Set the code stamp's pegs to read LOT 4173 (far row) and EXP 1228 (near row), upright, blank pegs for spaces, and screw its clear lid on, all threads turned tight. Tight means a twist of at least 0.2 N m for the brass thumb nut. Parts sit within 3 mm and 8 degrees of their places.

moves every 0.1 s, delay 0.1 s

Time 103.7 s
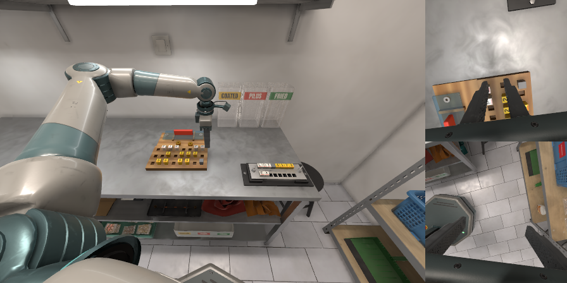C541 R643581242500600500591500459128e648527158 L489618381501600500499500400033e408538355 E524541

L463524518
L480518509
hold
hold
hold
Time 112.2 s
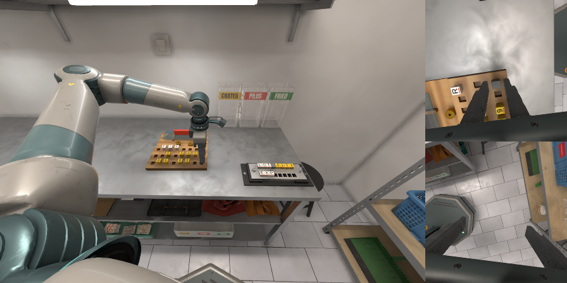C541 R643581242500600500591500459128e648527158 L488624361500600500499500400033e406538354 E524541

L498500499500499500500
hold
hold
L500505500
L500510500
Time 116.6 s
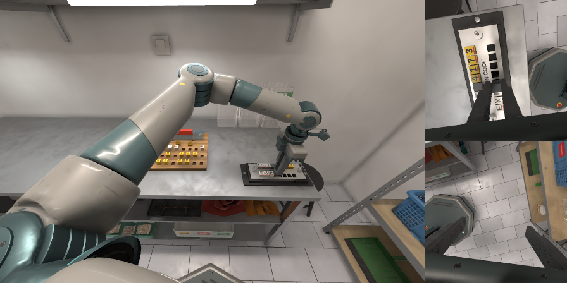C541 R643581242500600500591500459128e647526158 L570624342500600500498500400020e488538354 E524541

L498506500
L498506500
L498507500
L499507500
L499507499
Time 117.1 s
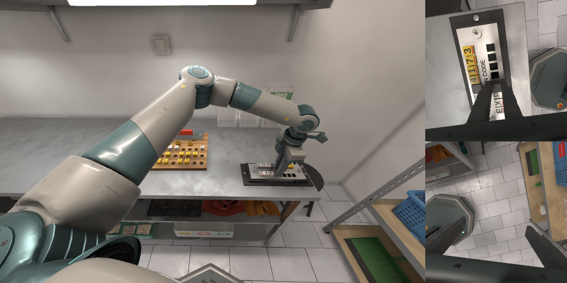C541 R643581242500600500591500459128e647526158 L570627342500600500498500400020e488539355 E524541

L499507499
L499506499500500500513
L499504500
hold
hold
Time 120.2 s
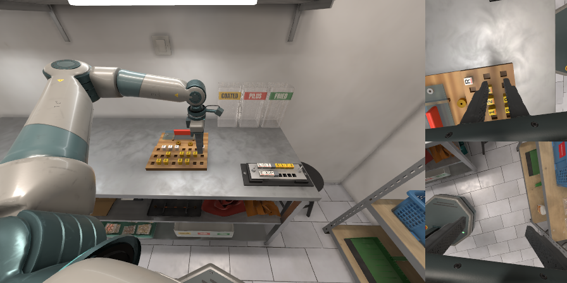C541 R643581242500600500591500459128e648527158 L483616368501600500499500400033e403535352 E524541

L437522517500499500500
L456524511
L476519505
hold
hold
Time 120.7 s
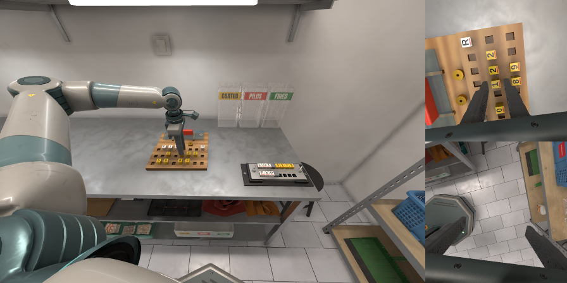C541 R643581242500600500591500459128e648527158 L463624374501600500499500400033e385542342 E524541

hold
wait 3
L500499500
L501499500
hold
hold
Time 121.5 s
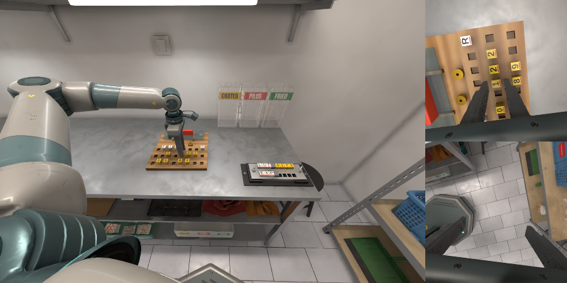C541 R643581242500600500591500459128e648527158 L463625374500600500500500400033e385542343 E524541

hold
hold
L499505499
L499511499
L499516499
L499516499
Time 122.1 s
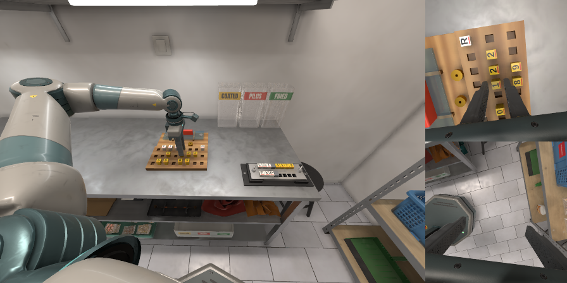C541 R643581242500600500591500459128e648527158 L463627374500600500500500400033e385544343 E524541

L500512499
hold
L499502499
L499499499500500501467
L499499499
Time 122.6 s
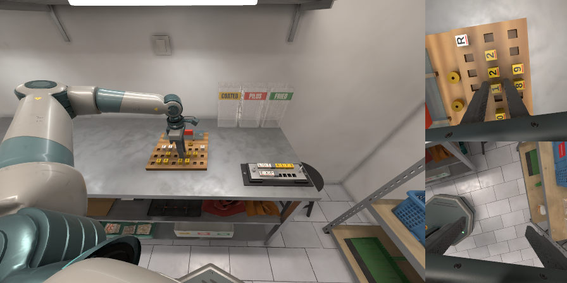C541 R643581242500600500591500459128e648527158 L463631374500600500500500400031e385545343 E524541

hold
hold
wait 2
L499486500
L502472499
L515456495e508480503
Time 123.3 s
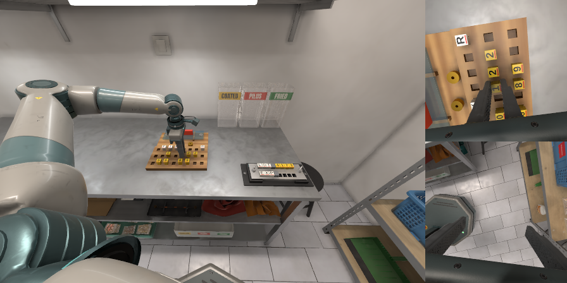C541 R643581242500600500591500459128e648527158 L463629374499600500500500400020e385544343 E524541

L532450490e522474511
L553456484e541471521
L569469480500501500500e557474528
L579482477e569479531
L583491476e574482529
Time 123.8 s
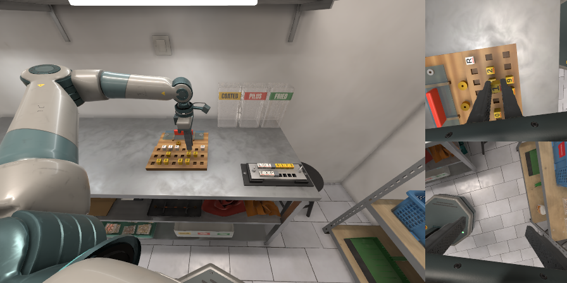C541 R643581242500600500591500459128e648527158 L480613369499600500499500400020e402533351 E524541

L583496475
L584498475
L584499476
L584500475e585494512
L584500475500501499500e586496507
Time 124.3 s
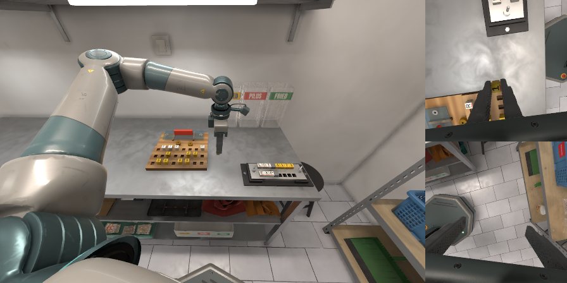C541 R643581242500600500591500459128e647527158 L514611360499600500499500400020e435529360 E524541

L584499475e586497501
L583499476e585500496
L583499476e584503491
L583501476e584506486
L582506476e582511482
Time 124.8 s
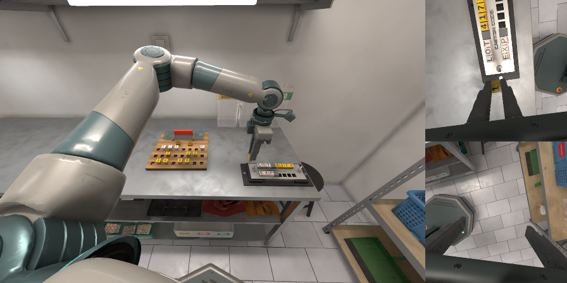C541 R643581242500600500591500459128e647527158 L549611350499600500498500400020e469529358 E524541

L573517478e573517481
L561527482e562523482
L539531489e541523488
L519528495
L505519499
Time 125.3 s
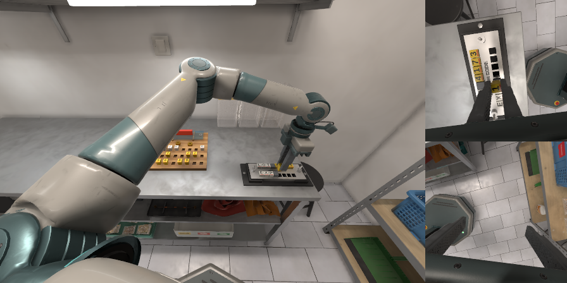C541 R643582242500600500591500459128e647527158 L574620342499600500498500400020e492536352 E524541

hold
hold
L499500500
hold
hold
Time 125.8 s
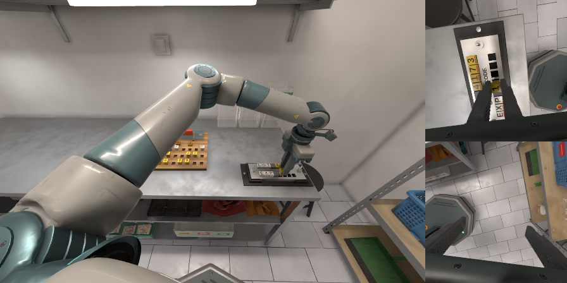C541 R643582242500600500591500459128e647527158 L575624342500600500498500400020e493537352 E524541

hold
hold
L498498500
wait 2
L498500500
L498502500
L498504500500501500500
L498506500
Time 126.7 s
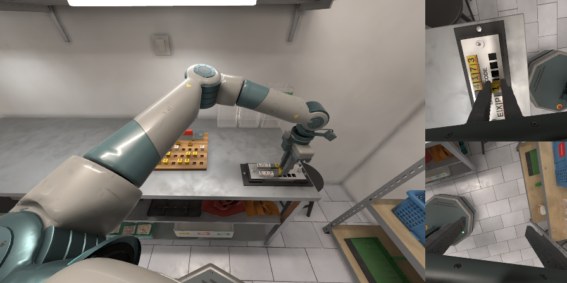C541 R643582242500600500591500459128e647527158 L575624342500600500498500400020e492538352 E524541

L498506500
L498507499
L499507499
L499507499
L498507499
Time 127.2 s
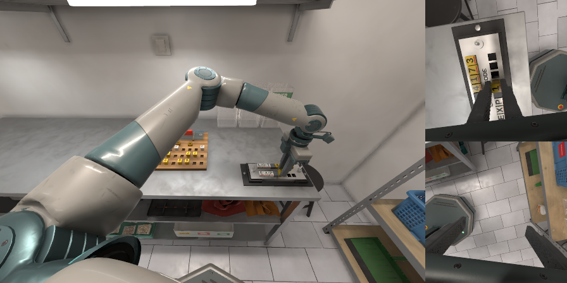C541 R643582242500600500591500459128e647527158 L575627342500600500497500400020e492539353 E524541

L498507500
L498507500500500500513
hold
hold
L499500499
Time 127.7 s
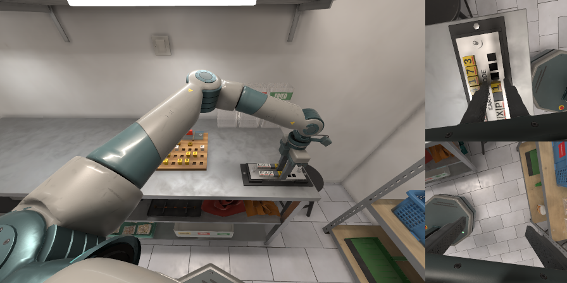C541 R643582242500600500591500459128e647527158 L575630343500600500497500400033e493541353 E524541

hold
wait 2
L499487500
L496474501
L481461505
L463457510
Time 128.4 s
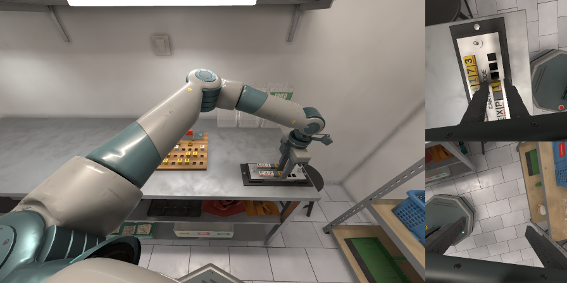C541 R643582242500600500591500459128e647527158 L574626343500600500497500400033e491538353 E524541

L443465516
L429478520e432481517
L421490522499499500500
L418497523
L417499523
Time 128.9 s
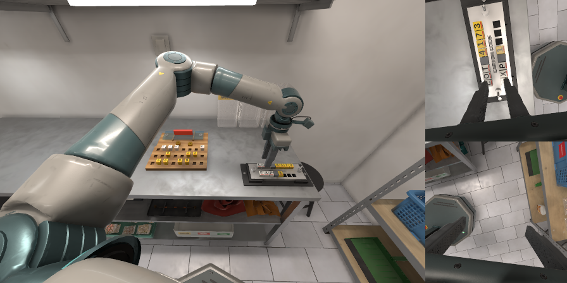C541 R643581242500600500591500459128e647527158 L550615350501600500498500400033e463530360 E524541

L417500523
L416500523e420501500
L416500523
L417500523500499501500
L417500523
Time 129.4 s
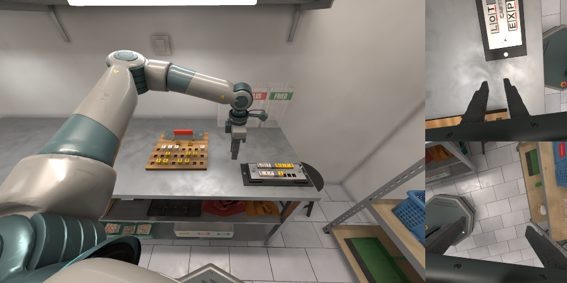C541 R643581242500600500591500459128e647527158 L521615359501600500498500400033e436531361 E524541

L417502523e423508481
L418505523
L419510523
L424516521
L439522517
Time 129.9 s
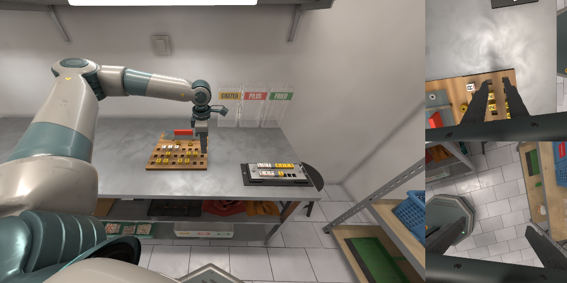C541 R643581242500600500591500459128e648527158 L485617370501600500499500400033e400536351 E524541

L458524511
L477518506
hold
hold
hold
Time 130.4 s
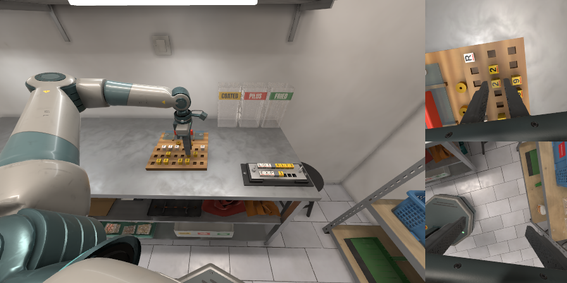C541 R643581242500600500591500459128e648527158 L471624374500600500499500400033e392541347 E524541

hold
hold
hold
L501500499
hold
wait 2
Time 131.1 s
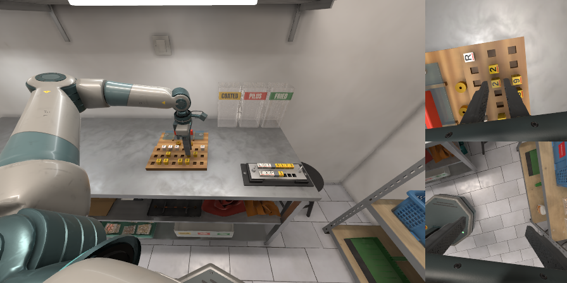C541 R643581242500600500591500459128e648527158 L471625374500600500499500400033e392541347 E524541

hold
L499505499e502499501
L499510499
L499515500
L500515500
L499511500
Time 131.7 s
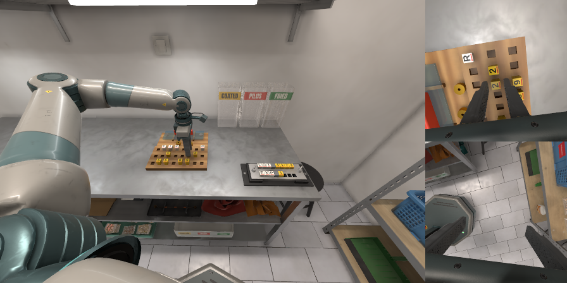C541 R643581242500600500591500459128e648527158 L471628374500600500499500400033e393542348 E524541

L499506499
hold
L499500499500499499467
hold
hold
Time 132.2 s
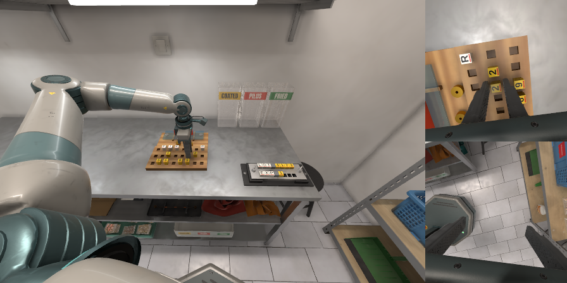C541 R643581242500600500591500459128e648527158 L471630374500600500499500400020e393543348 E524541

L500499499500500500500
hold
hold
hold
hold
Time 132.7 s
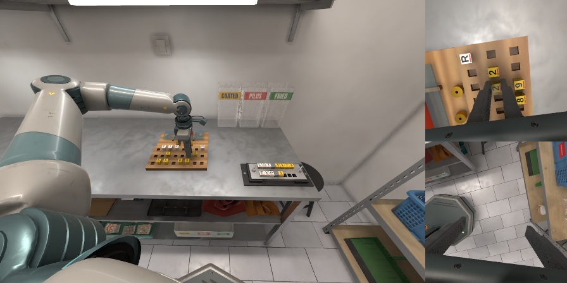C541 R643581242500600500591500459128e648527158 L471630374500600500500500400020e392543348 E524541

L499487500
L501473499
L514457496
L529450491e522473508
L550455485e542471517
L566467480e559473523
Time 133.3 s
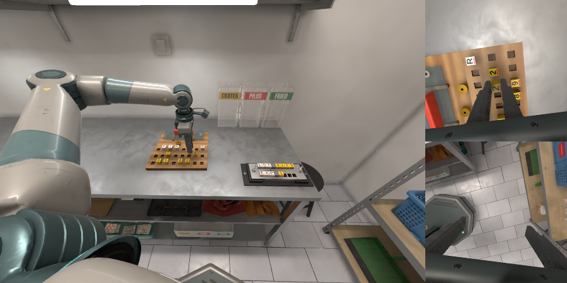C541 R643581242500600500591500459128e648527158 L477617372501600500500500400020e398536350 E524541

L576481477e568479525
L581490476e576485524
L581496475e579488520
L582498475500501499500
L582499475
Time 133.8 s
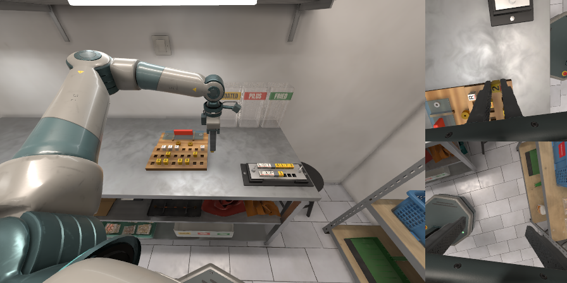C541 R643581242500600500591500459128e648527158 L504611364499600500500500400020e421529357 E524541

L582499475
L582500475
L582499475e583500497
L582499475e583499491
L582500475
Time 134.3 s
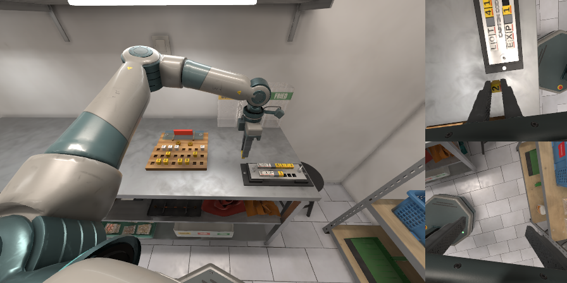C541 R643581242500600500591500459128e647527158 L541611354499600499499499400020e462528359 E524541

L581502476501501499500
L579506476
L570517479
L558528483
L537531489
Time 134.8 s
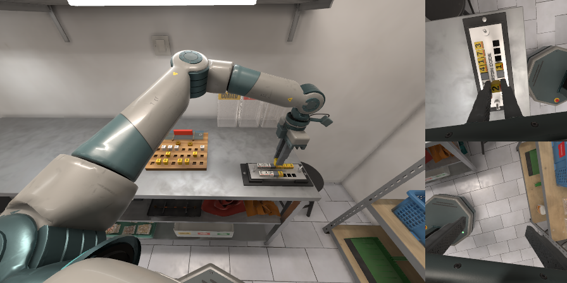C541 R643581242500600500591500459128e647527158 L573614344499600500498500400020e492533351 E524541

L518528495
L505518499
hold
hold
hold
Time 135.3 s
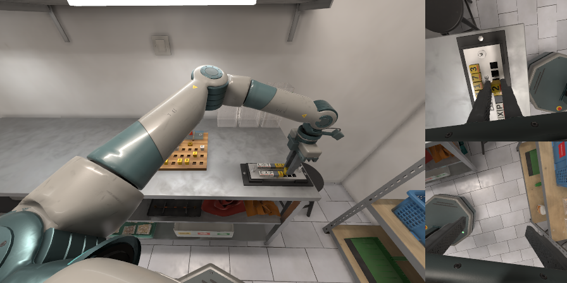C541 R643581242500600500591500459128e647527158 L580623342500600500498500400020e497538350 E524541

hold
L499500499
L498502499
L498504499
L499505500
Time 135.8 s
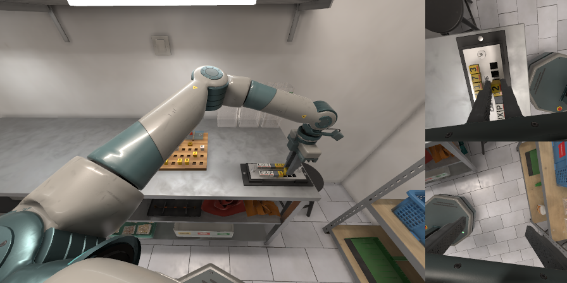C541 R643581242500600500591500459128e647527158 L580624342500600500498500400020e497538350 E524541

L499506500
L499507500
L499507499
L499507499
L499507499
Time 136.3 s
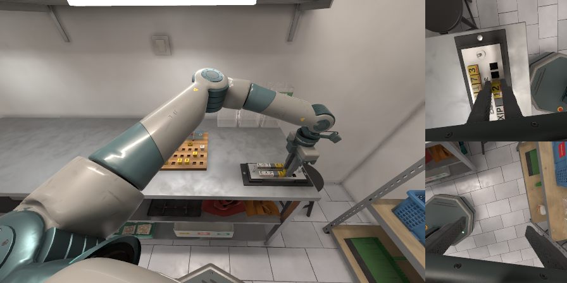C541 R643581242500600500591500459128e647527158 L580627342500600500498500400020e497540350 E524541

L499507500
L499506500
L499505500500500499513
L499503499
hold
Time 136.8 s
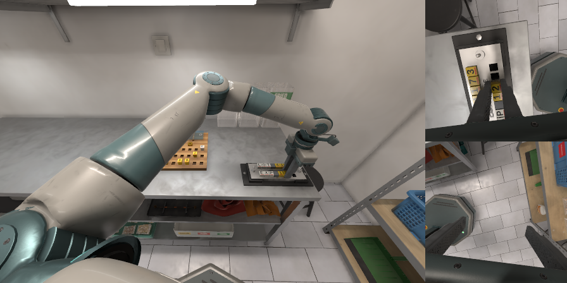C541 R643581242500600500591500459128e647527158 L580629342500600500498500400022e498542350 E524541

hold
hold
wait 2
L499488500
L496475501
L482462505
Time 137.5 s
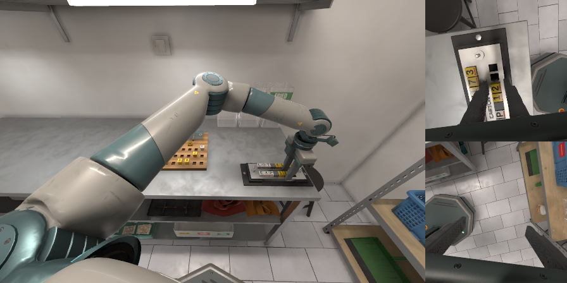C541 R643581242500600500591500459128e647527158 L580628342500600500498500400033e497540350 E524541

L464457510e468469510
L445466516
L431478520
L423490523
L420496524
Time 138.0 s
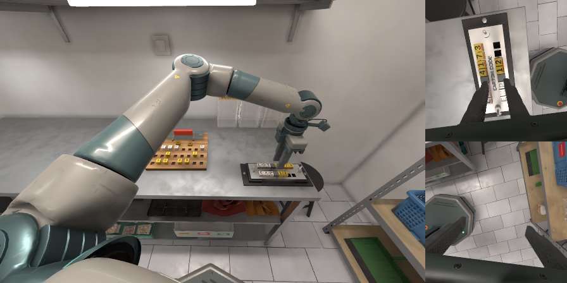C541 R643582242500600500591500459128e647527158 L566616347501600501498501400033e482531355 E524541

L419498523
L419500523499499501500
L419500523e425499504
L419500524
L419500524
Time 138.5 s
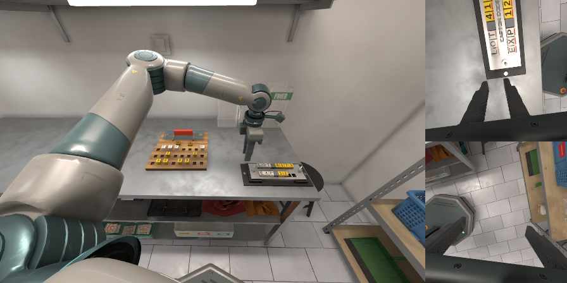C541 R643581242500600500591500459128e647527158 L534615357501600500498500400033e450530361 E524541

L419500523
L419503523
L420505523e428510484
L422510523500499501500e432511481
L426515522e439514480
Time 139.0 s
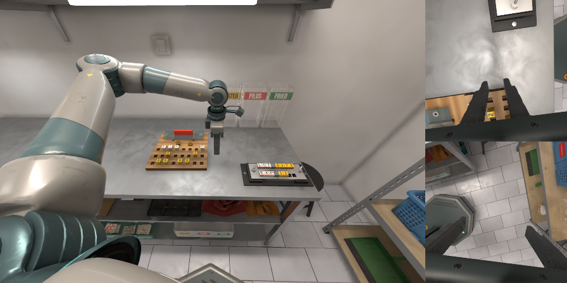C541 R643581242500600500591500459128e648527158 L502616367501600500499500400033e418533357 E524541

L442522516e454516484
L460524511
L478519505
hold
hold
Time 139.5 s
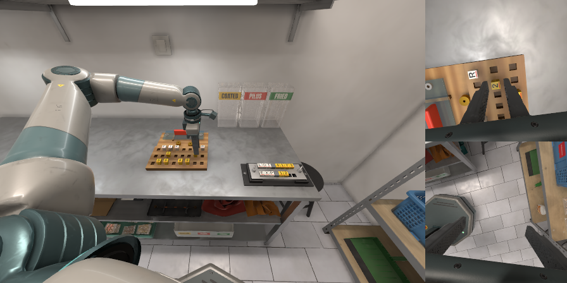C541 R643581242500600500591500459128e648527158 L480624373500600500500500400033e400539351 E524541

hold
hold
L499505500
L499510500
L499515500
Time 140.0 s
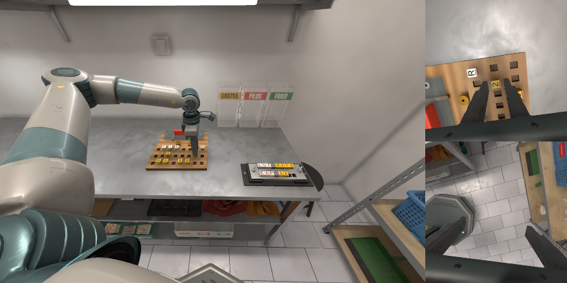C541 R643581242500600500591500459128e648527158 L480626374500600500500500400033e400539351 E524541

L499515500
L499512499
hold
hold
L500500500501500500467
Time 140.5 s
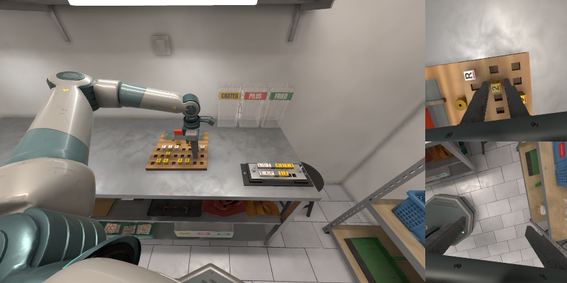C541 R643581242500600500591500459128e648527158 L480631374500600500500500400033e400542352 E524541

L500499500
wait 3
L499499499
hold
hold
L499487500
L501474499
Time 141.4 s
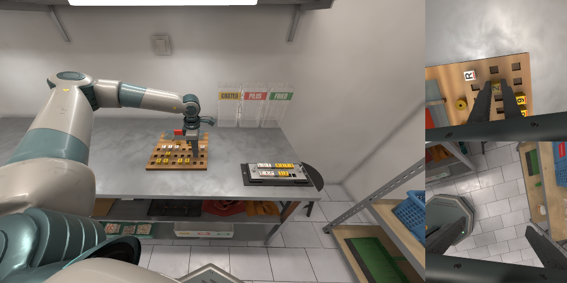C541 R643581242500600500591500459128e648527158 L480630374500600500500500400020e400541352 E524541

L513458496e509479501
L528450490e524473506
L548455485e543472513
L563467480e557476517
L573481477499501500500e569482519
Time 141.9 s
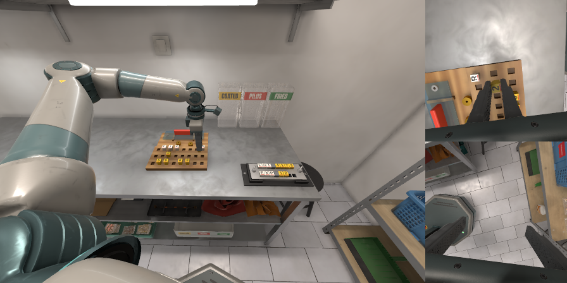C541 R643581242500600500591500459128e648527158 L490615371500600501500501400020e410532355 E524541

L578490476e575487518
L580495475e578491515
L580498475e580495511
L580499475e581497506
L580500475e582498501
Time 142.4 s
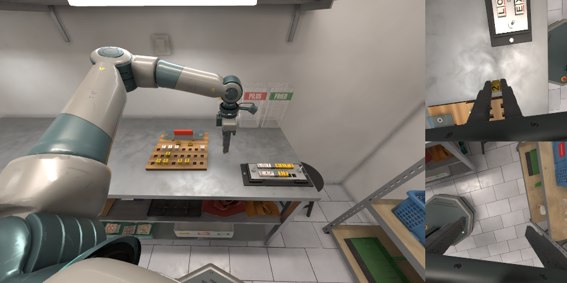C541 R643582242500600500591500459128e648527158 L522611361499600500499500400020e442528360 E524541

L580499475
L580499475
L580499475500501499500
L579500475
L579502475
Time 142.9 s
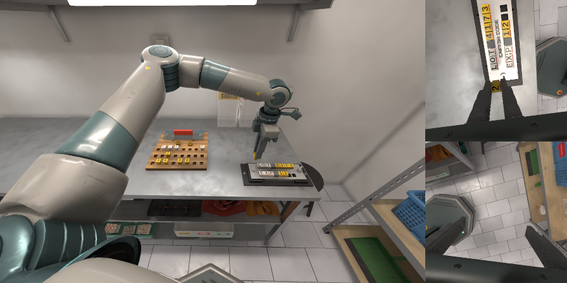C541 R643581242500600500591500459128e647527158 L554611352499600499498499400020e474529357 E524541

L577506476
L568518479
L555528483
L535531489
L517528495
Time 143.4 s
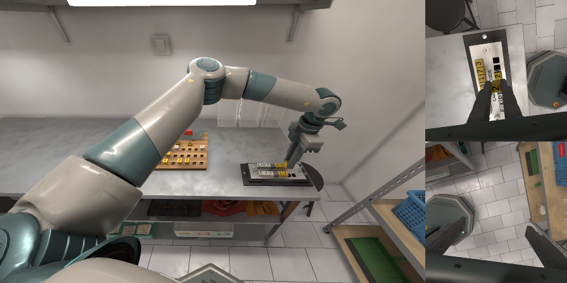C541 R643582242500600500591500459128e647527158 L582617343499600499498499400020e500536348 E524541

L505518499
hold
hold
hold
hold
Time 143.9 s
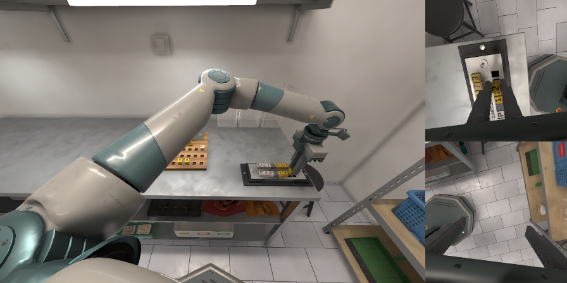C541 R643581242500600500591500459128e647527158 L586624342500600500498500400020e502539347 E524541

hold
hold
L498499499
L497499499
hold
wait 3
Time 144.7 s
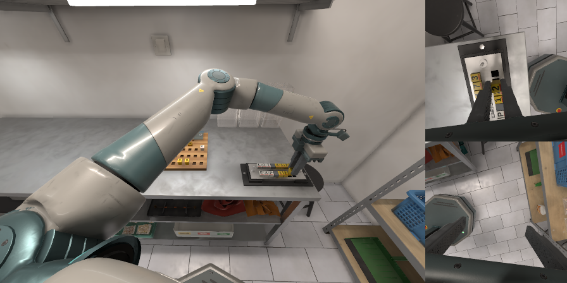C541 R643581242500600500591500459128e647527158 L585624342500600500498500400020e501539348 E524541

L499500500
L499501500
L498504500
L498505500
L498506499
L499506499e504502498
L499507499
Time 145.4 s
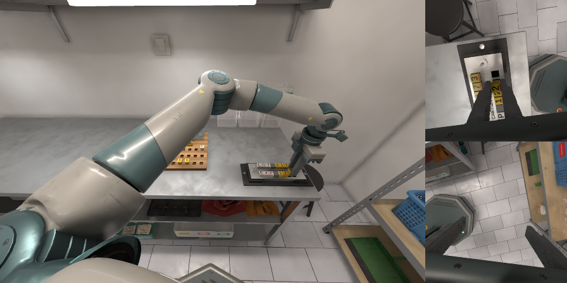C541 R643581242500600500591500459128e647527158 L585625342500600500498500400020e501540348 E524541

L499506499
L499507500
L499507500
L499507500501500500513
hold
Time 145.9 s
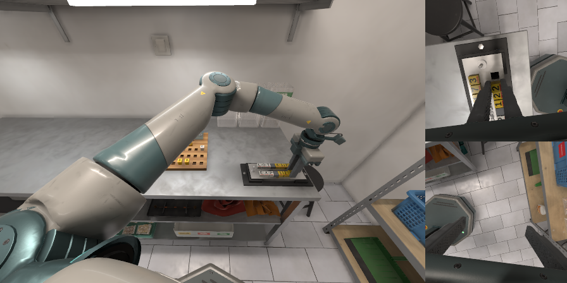C541 R643581242500600500591500459128e647527158 L585629342500600500498500400025e502542348 E524541

hold
hold
hold
L498487499
L495474500
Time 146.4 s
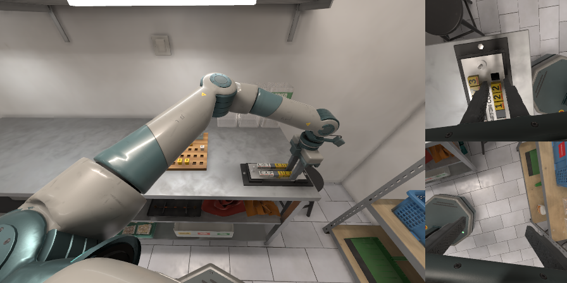C541 R643581242500600500591500459128e647527158 L585630342500600500498500400033e502542348 E524541

L480461503
L460457506
L439466509
L425479511
L417491512
